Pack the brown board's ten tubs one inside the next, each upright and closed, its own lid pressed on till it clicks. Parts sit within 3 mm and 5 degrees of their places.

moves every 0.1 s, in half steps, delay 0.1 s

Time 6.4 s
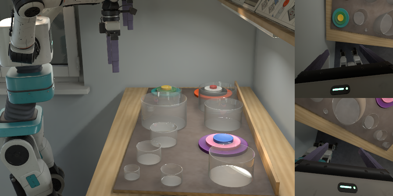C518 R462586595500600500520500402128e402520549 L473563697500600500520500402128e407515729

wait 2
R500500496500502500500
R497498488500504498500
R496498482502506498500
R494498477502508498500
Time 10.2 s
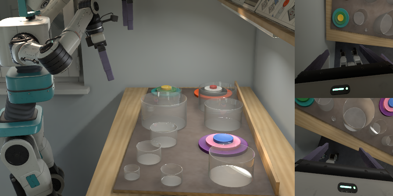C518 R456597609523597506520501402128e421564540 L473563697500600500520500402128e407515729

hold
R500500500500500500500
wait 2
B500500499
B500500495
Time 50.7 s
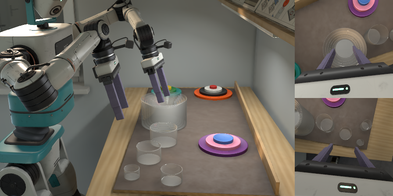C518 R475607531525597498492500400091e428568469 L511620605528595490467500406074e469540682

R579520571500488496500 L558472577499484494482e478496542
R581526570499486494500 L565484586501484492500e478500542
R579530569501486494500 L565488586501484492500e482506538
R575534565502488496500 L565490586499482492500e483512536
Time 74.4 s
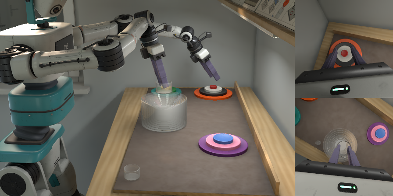C518 R510607602528596508531499405030e465560527 L578627696554583515527500404056e467560696

R501526512
hold
hold
hold
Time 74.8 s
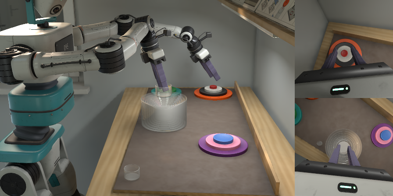C518 R510612605527596509532500405030e465562530 L578627696554583515527500404056e467560696

R502532498
R502564498
R502572500
R500564500
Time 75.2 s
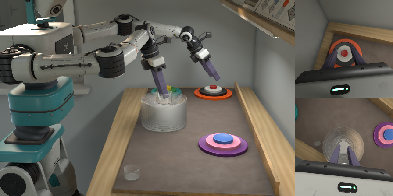C518 R510621604527596509532500405030e465566529 L578627696554583515527500404056e467560696

R500556500
R500546500
R500536500
R500524498
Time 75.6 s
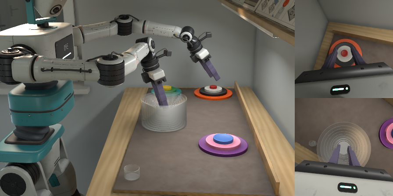C518 R510632605527596509532500405030e465572528 L578627696554583515527500404056e467560696

R500512498
hold
hold
R500500502500500500490
R500500500500500500490
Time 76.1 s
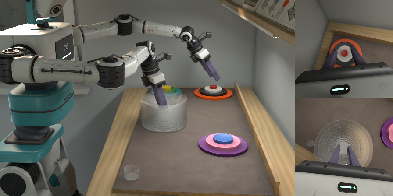C518 R510635604527596509532500405030e465574528 L578627696554583515527500404056e467560696

R500500500500500500490
hold
R500500500500500500510
hold
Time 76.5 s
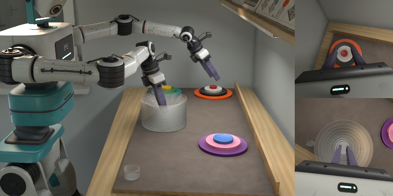C518 R510635604527596509532500405029e465574528 L578627696554583515527500404056e467560696

R500500500500500500490
hold
hold
hold
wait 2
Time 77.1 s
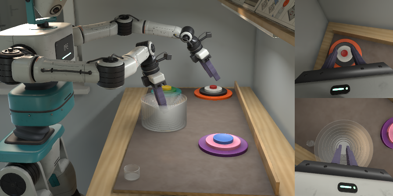C518 R510635604527596509532500405019e465574528 L578627696554583515527500404056e467560696

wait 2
R500478500
R500454500
R500432500
R497420494
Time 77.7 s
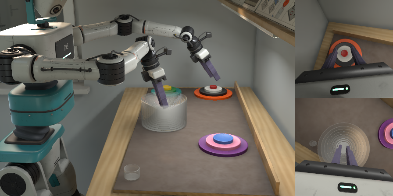C518 R510628604527596510532500405019e465571528 L578627696554583515527500404056e467560696

R491426469500506498500
R484442439500512496500
R478464418500514498500
R475480406500516498489
